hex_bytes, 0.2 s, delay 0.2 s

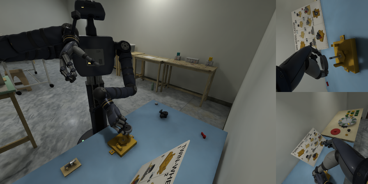R -186 134 447, 76 60 -26, -40 11 -91, 96, tips 15 -12 123, 21 106 124, 4 106 125, -13 107 122, -28 104 102. L -41 443 484, 75 66 6, -8 0 100, 33, tips 15 -15 124, 15 -83 126, 6 -45 62, -10 -43 56, -22 -41 51. Base. Camera 549, 2 44 90, 100 -5 0

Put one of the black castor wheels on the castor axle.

80080080080080080000080080080080080080080080080080080080080080080080B802802800800800CF2800800800800800800800800800800800800800800800800800800
